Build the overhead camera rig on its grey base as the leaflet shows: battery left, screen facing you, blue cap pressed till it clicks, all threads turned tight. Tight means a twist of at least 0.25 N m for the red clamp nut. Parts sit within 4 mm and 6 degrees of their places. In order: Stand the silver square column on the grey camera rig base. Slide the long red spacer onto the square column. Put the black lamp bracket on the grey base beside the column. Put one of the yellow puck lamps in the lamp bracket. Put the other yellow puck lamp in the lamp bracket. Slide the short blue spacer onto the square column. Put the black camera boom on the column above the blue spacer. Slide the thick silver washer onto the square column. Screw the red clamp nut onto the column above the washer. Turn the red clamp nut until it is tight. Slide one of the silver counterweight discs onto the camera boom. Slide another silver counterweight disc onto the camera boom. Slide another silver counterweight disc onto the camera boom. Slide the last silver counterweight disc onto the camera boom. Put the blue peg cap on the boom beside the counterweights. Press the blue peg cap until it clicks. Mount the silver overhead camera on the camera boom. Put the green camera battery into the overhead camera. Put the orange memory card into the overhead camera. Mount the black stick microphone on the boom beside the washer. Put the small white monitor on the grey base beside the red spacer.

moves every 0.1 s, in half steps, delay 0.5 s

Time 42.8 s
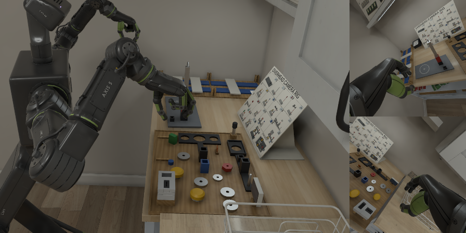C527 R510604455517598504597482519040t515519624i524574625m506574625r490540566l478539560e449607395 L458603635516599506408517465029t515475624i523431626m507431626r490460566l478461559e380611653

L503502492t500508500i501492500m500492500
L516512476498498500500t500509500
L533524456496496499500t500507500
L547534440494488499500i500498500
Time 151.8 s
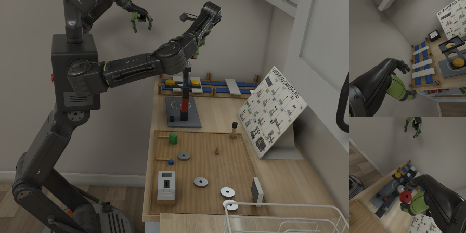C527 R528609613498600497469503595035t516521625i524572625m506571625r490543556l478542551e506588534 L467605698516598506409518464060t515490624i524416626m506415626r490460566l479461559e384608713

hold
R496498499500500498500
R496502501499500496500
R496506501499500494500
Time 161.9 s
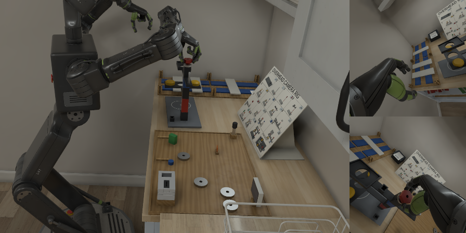C527 R525619619501600497600499502034t512522624i524571625m506570625r490542557l478541551e500577542 L467604698516598506409518464060t515490624i524416626m506415626r490460566l479461559e384609713

R498498498500500500500
hold
hold
hold
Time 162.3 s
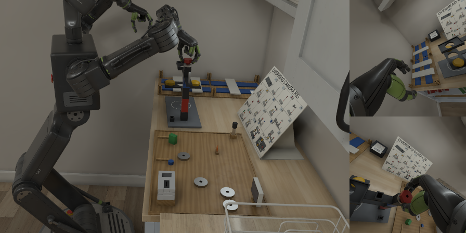C527 R525619619502600497598497481034t512522624i524572625m506571625r490542556l478542551e498576547 L467604698516598506409518464060t515490624i524416626m506415626r490460566l479461559e384609713

R500498502t504510498i499494499m500495499
R499496504t501502500i500498500m500499500
R502496502500496500500t500499500i500502500m500502500
R502498500500488500500t500497500i500504500m500504500
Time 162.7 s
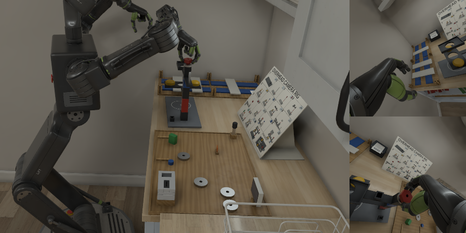C527 R525619619502600497598497481034t514523624i524572625m506571625r490543556l478542551e498576547 L467604698516598506409518464060t515490624i524416626m506415626r490460566l479461559e384609713

R500498498498450502500t501495500i500507500m500506500r500500501l500500501
R499498496497412504500t502494500i500504500m500506500r500500503l501498503
R499498492497394504500t501496500m500504500r500499503l501497504e524530413
R500498490497390504500m500501500r500498506l500499504e523540423
R499496494497390504500r500499504l500499503e520548440
R498498498499392504500r500500504
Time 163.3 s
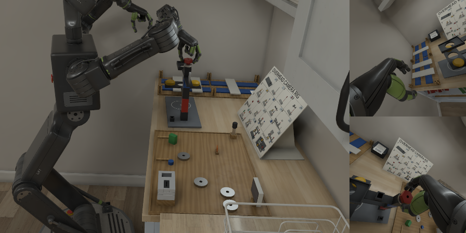C527 R526619620502600497599497485040t513520624i524574625m506574625r490543556l478542551e498576547 L467605698516598506409518464060t515490624i524416626m506415626r490460566l479461559e384609713

R498498500499396504500r500500502l500500502
R500498498499398504500r500500502l501500502
R501500496499398504500r500500502
R499500496499396504500t500501500i500499500m500499500r500499502l501500502
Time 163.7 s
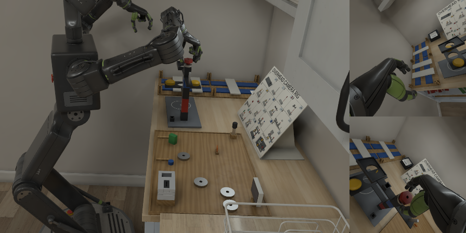C527 R526619619502600495578501563049t515515624i524579625m506579625r490541561l478540556e504585528 L467604697516598506409518464060t515490624i524416626m506415626r490460566l479461559e384608713

R497498495500422502500t500512500i500488500m500488500l500500501
R496498497500466500500
Rt500511500i500494500m500493500
R499498494500502500500t501502499m500499499
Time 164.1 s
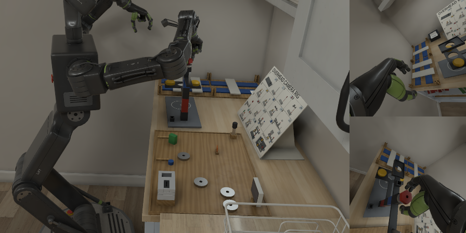C527 R526619619502600496521504598049t515514624i524579625m506579625r490541564l478539558e507594527 L467604698516598506409518464060t515490624i524416626m506415626r490460566l479461559e384609713

R499498494500504500500t501509498i499494498m500496498r500500498l500500498
R501500496500504500500t502515496i499490497m500492497r500500497l501500497
R501498496500530498500t502517496i499489497r500500497e498488475
R499498496501572496500m500491497r500500497l501501497
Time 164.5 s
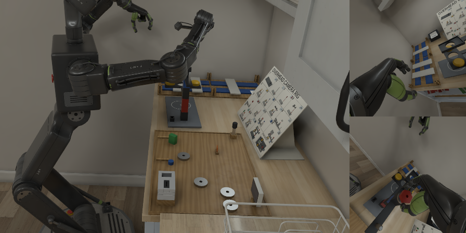C527 R526619620502600497468504595036t515521625i524572626m506571626r490540566l479539559e508599535 L467605698516598506409517464060t515490624i524416626m506415626r490460566l479461559e384609713

R497496495503596496500r500500497
R496496497505600497500r500500497l500500498
R498496498505602497500r500500497l500500498e484446489
R498496500503604496500
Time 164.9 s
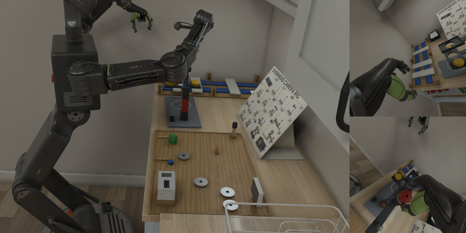C527 R526619619502600497470504595035t515522624i524572625m506571625r490540564l479539558e508599535 L467604698516598506409518464060t515490624i524416626m506415626r490460566l479461559e384609713

R498496502503604496500r500501497l500501498
R498496502503606496500
R498496500503610494500e473450577
R498496500503612494500t505518496i498491498r500501499l500501499
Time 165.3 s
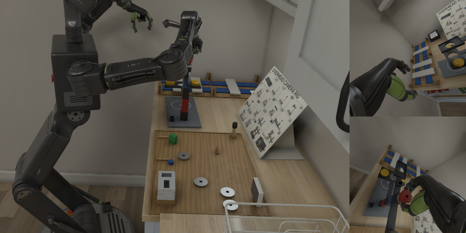C527 R526619619502600496531503595034t514522624i525571625m507570625r490540561l479540555e507593525 L467604698516598506409518464060t515490624i524416626m506415626r490460566l479461559e384608713

R498496500503596496500t503512498i499494499m499495498
R498498500502554498500t501503500i500499500m500499500l500500501
Rt500498500i500502500m500502500r500499501l500499501
R498498498500500500500t501496500i500504500m501503500
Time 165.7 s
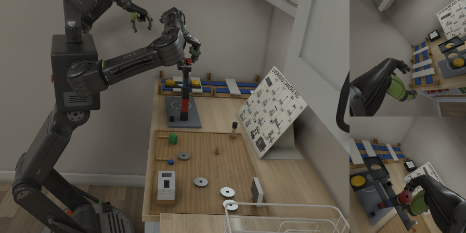C527 R526619619501600496589501546034t513521624i525571625m507570625r490541557l478540552e503581532 L467604698516598506409518464060t515490624i524416626m506415626r490460566l479461559e384609713

R498498498500484500500t502494500i500507500m500508500
R498498500498442502500t503494500m500507500r500500502l501499502e512504453
R498498498497406504500t502498500r500501505l501498503
R497498493497392504500i499501500l501499505
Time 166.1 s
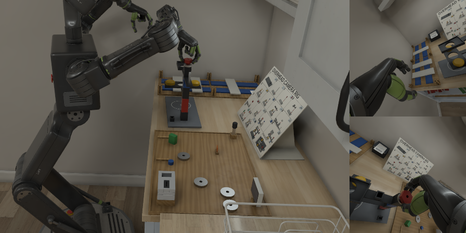C527 R526619619502600497598497483035t512521624i524571625m506570625r490541557l478541552e498576547 L467605698516598506409517464060t515490624i524416626m506415626r490460566l479461559e384608713

R499498492497390504500i499501500r500500503
R499498496499392504500r500500502l500500503e519550442
R498498498499394504500r500500502
R498498498499396504500l500500502
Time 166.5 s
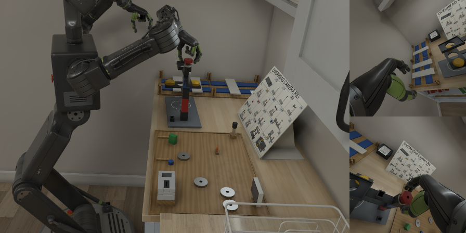C527 R526619620502600496600498501048t513515624i525577625m507578625r490540558l478540553e499576543 L467605698516598506409517464060t515490624i524416626m506415626r490460566l479461559e384608713

R500498498499398504500r500500502
R500500498497394504500e517558547
R499500496497396504500t501505500i500495500m500495500r500499501
R499500496499432504500t501512500i500488500m500488500
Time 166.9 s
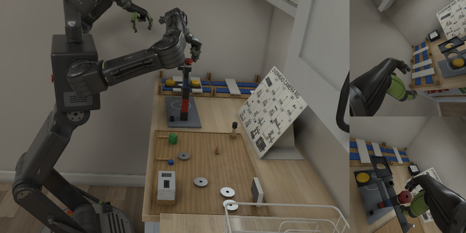C527 R526619619502600496569502573049t514515624i524579625m507579625r490541563l479539558e504585527 L467604697516598506409518464060t515490624i524416626m506415626r490460566l479461559e384609713

Rt500512500i500488500m500488500
Rt500499500i500500499m500500499
Rt500505499i499499499m500500499r500500499l500500499
R499498496500504500500t501512497i499495498m499497497r500500497l501500497
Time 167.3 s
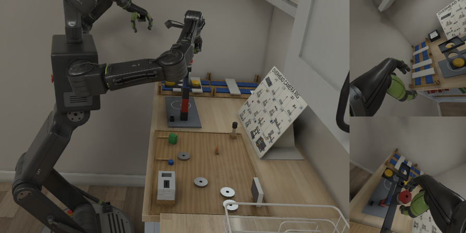C527 R526619619503600496488505599049t514515624i524579625m507579625r491541566l479539560e508599533 L467604698516598506409518464060t515490624i524416626m506415626r490460566l479461559e384609713

R498498498500510500500t501515497i499492499m499493498
R498498498502542498500i499491498r500500497l501501497
R498496498503580496500i499490498m500492498r500500497l501500497
R499496496503600494500t502510498i499493499m500495499l500500498
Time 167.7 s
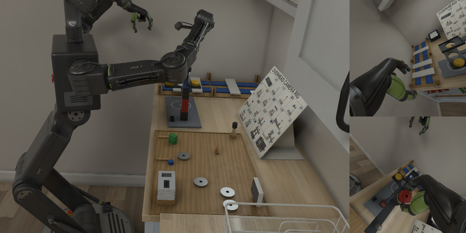C527 R526619619502600496468504595038t515520624i524573625m507572625r491540566l479539560e508600535 L467605698516598506409518464060t515490624i524416626m506415626r490460566l479461559e384609713

R498496498503604494500t502511498i499493499m500495499r499500497l500500498e487452469
R498496500505606497500t502514497i499492498m500494498l500500498
R498496500505606497500t502516497i499491499m500493498r500501497l500501498
R498498502505606497500t502514497m500494498r500501498l500501498
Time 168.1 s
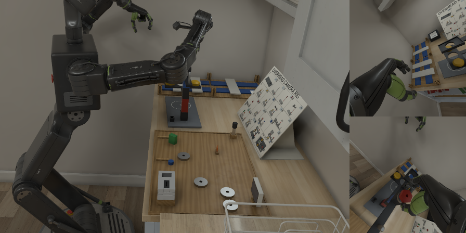C527 R526619619502600496490504599034t515522624i524572625m506571625r491540562l479539556e508598529 L467605698516598506409517464060t515490624i524416626m506415626r490460566l479461559e384609713

R498496502505608497500t503516496i499491498m500493498e479448566
R498498502503610496500i499492498r500501499l500501499
R498498502503610496500t504517496m500494498e471464595
R498498500503582496500r500501499l500501499e472472574
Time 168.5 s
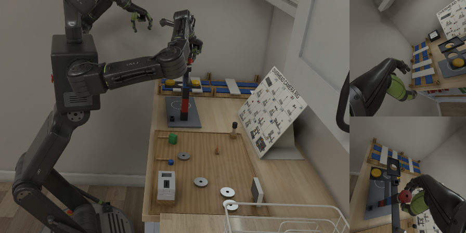C527 R526619619503600496555502584035t515522624i524572625m506571625r490540559l479539554e506590526 L467604698516598506409518464060t515490624i524416626m506415626r490460566l479461559e384609713

R498496500500538498500
R500496500500510500500t506517497r499501499
R500498498
hold
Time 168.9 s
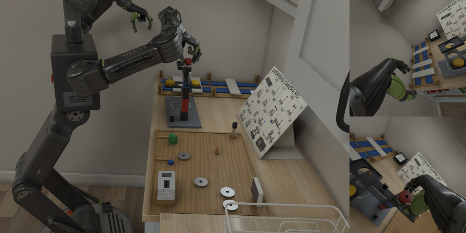C527 R526619619502600497600498509034t513521624i524571625m506570625r490541557l478541552e500579543 L467604698516598506409518464060t515490624i524416626m506415626r490460566l479461559e384609713

R498498498t507517496r500501500
hold
hold
hold
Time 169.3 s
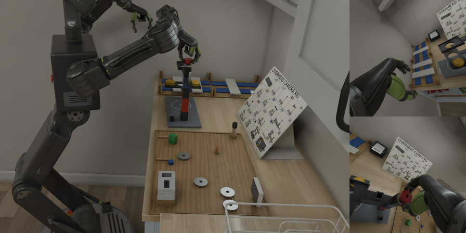C527 R526619619503600497598497481034t512522624i524571625m506571625r490542556l478542551e498577547 L467604698516598506409517464060t515490624i524416626m506415626r490460566l479461559e385609713

hold
Rt502508499i499496499m500497499
Rt499500500i500499500m500500501
R500498500500498502500t500498500i500502500m500502500
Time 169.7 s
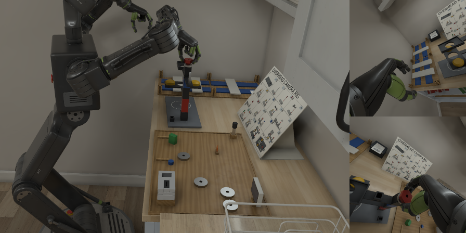C527 R526619619503600497598497481034t514522624i524571625m506571625r490543556l478542551e498577547 L467604698516598506409518464060t515490624i524416626m506415626r490460566l479461559e384609713

R500498500500488502500t500496500i500504500m500504500
R498500498500450502500t501495500i500507500m500508499r500499502l500499501
R497498493497412504500t502495500i500505500m500506500r500500504l501497503
R497498491497394504500t501497500r500499504l501498505e524530417
R499498494497390504500t501499500r500497504e520540424
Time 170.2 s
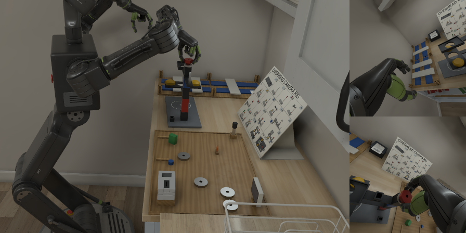C527 R526619619503600497598496482037t514520624i524572625m506571626r490543556l478542551e498577547 L467604698516598506409518464060t515490624i524416626m506415626r490460566l479461559e384609713

R499498496497390504500r500498504l500500502
R498498498499392504500r500498503l500501503
R498498498499396504500r500500502
R498500498499398504500r500500502l500500502
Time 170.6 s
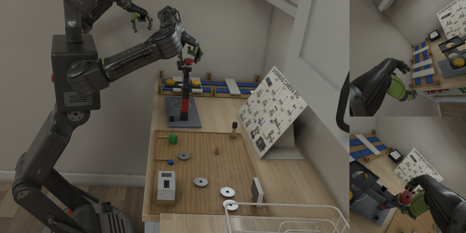C527 R526619619502600496596499526049t515515624i524578625m506578625r490542559l478539553e501579538 L467605698516598506409517464060t515490624i524416626m506415626r490460566l479461559e385609714

R498500498499398506500l500500501
R499498496497396504500t500501500i500499500m500499500r500501502l501499501e507528556
R498498498500422502500t500512500i500488500m500488500
Rr500500501
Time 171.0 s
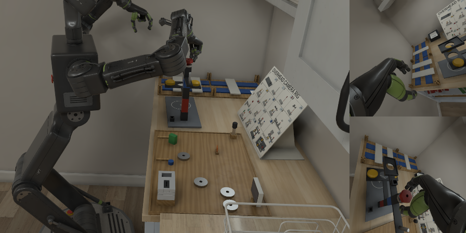C527 R526619619503600496539503592050t515514624i524579625m506579625r490539564l478540558e506592525 L467604698516598506409518464060t515490624i524416626m506415626r490460566l479461559e384609713

R497498495500494500500t500511500i500493500m500493500
Rt500502499i500498499m500499499
R499498492500504500500t500509498i499495498m500496498r500500498l500501498
R501500494t501514497i499491498m500492497r500500497l500500497
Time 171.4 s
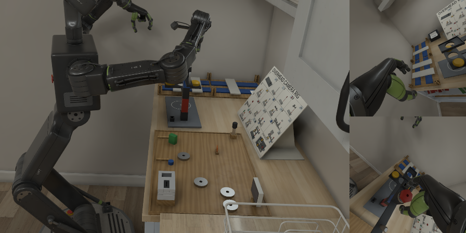C527 R526619619502600496471504596043t515517624i524575626m506575625r490540566l479539559e508599534 L467604698516598506409517464060t515490624i524416626m506415626r490460566l479461559e384609713

R501498496500530498500t501515497i499490498r500500497
R498498498501572496500t502516497i499489498m500490497r500500497l501500498e496478453
R497498495503596496500r500500497l501501498
R497496495505602497500r500500497l501501498
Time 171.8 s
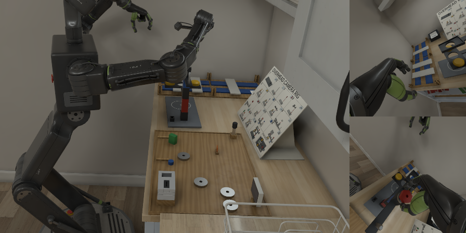C527 R526619619502600497468504595037t515521624i524573626m506572626r490540566l479539559e508599535 L467604698516598506409518464060t515490624i524416626m506415626r490460566l479461559e384609713

R498496498505602497500m499491497r500500497l500500498
R498498500503602496500
R498498500503604496500r500501497l500500498e480440537
R498496500503608494500
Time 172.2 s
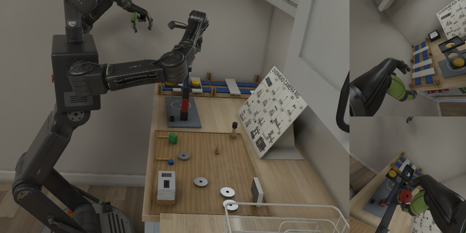C527 R526619619502600496503504600035t515522624i524572625m507571625r490540562l479539556e508597529 L467605698516598506409517464060t515490624i524416626m506415626r490460566l479461559e384609713

R498496500503610494500
R500498500503610496500t503517496i498490498r499501499l500501499e473464591
R500498498503596496500t502511498i499494499m500494499r500501499
R498498498503554496500t501503500i500499500m500499500r501500500l500500501
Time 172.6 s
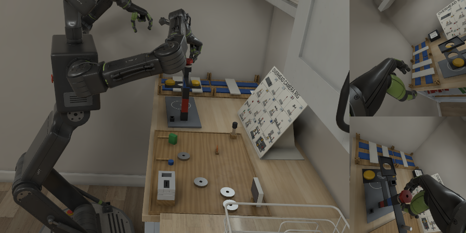C527 R526620619502600496571502570034t515522624i524571626m506571625r490540559l479540554e505588526 L467604698516598506409518464060t515490624i524416626m506415626r490460566l479461559e384609713

Rt500499500i500502500m500502500r500499501l500499501
R501498496500500500500t501497500i500504500m500504499
R498498498500484502500t501494500i500508500m500507500r500500501
R498500498498444502500t502494500m500506500r500500502l501499502
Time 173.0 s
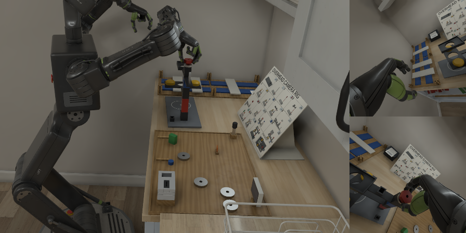C527 R526619619502600496599498490035t514521624i524571626m506570625r490541557l479541552e499576545 L467604698516598506409518464060t515490624i524416626m506415626r490460566l479461559e384609713

R498500498498406502500t501497500i500503500r500501505l501498503e523520423
R499498496499392504500r499500504l500500505
R497496493499390504500t500501500
R497498495497392504500r500500502l500501503
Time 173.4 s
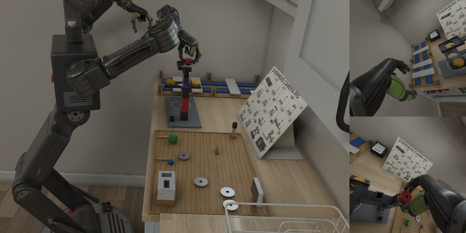C527 R526619619502600496599497484041t514518624i524574626m506574625r490540558l478540553e498576547 L467604698516598506408517464060t515490624i524416626m506415626r490460566l479461559e385608713

R498498498497394504500r500500502
R500498500499396504500r500500502e516550490
R500498498499398504500r500500502
R499498496499396504500i499500500
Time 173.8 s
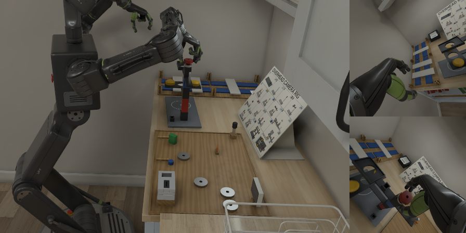C527 R526619619502600496587500549050t515514624i524579626m506579625r490541562l479539557e502580533 L467604698516598506409518464060t515490624i524416626m506415626r490460566l479461559e384608713

R499498496499398504500t500504500i499495500m500496500
R499498496500430502500t500512500i500487500m500488500
Rt500512500m500488500l500500501
R497498495500498500500t500506500i500497499m500499500
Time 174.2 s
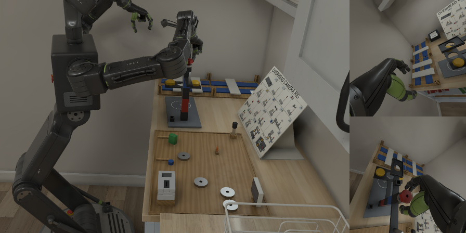C527 R526619619503600496527504596049t515514624i524579626m506579625r490541565l478539559e506592525 L467605698516598506409517464060t515490624i524416626m506415626r490460566l479461559e384609713

Rt500505498i499496498m500499498l501500500
R499500494500504500500t501511497i499493498m500496497r500500497l501500497
R501498496500506500500t502515496i498489498m500491497
R499498496500538498500m500492498r500500497e498486473
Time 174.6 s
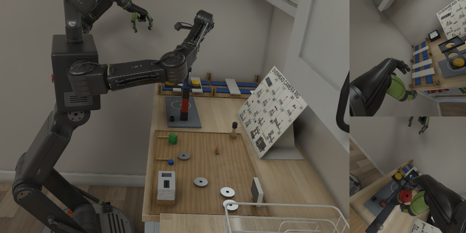C527 R526619619502600497468504595037t515520625i524572626m506572626r490541566l478539559e508599534 L467605698516598506409517464060t515490624i524416626m506415626r490460566l479461559e384609713

R499498496501578496500t502515497i498488498m500491498r500500497l501500498
R497496495503598496500l501500498
R497496495505602497500t502516497r500500497l500500498
R498498498505602495500r500500497l500500498e483444493
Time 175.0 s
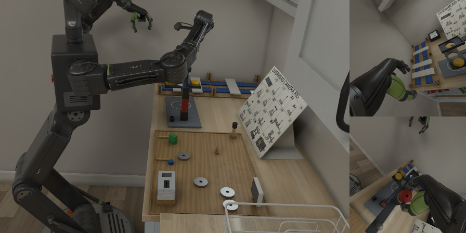C527 R526619619502600496470504595035t515522624i524573626m506572625r490541563l479539557e508599534 L467604698516598506409518464060t515490624i524416626m506415626r490460566l479461559e384609713

R498498500503604494500
R498496500503606496500r500501498l500501498
R498498500505608497500e477448565
R500498500503610496500
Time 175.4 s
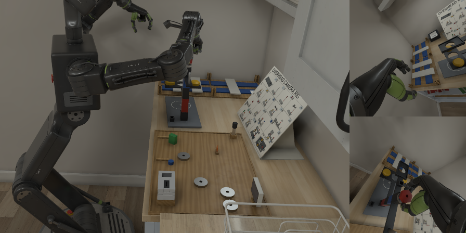C527 R526619619502600496525504597035t515522624i524572626m506571625r490540561l479539555e507594526 L467604698516598506409518464060t515490624i524416626m506415626r490460566l479461559e384609713

R500498500503610496500t503517496r499501498l500501499
R500498500503590496500e475478581
R498498498501546496500
hold
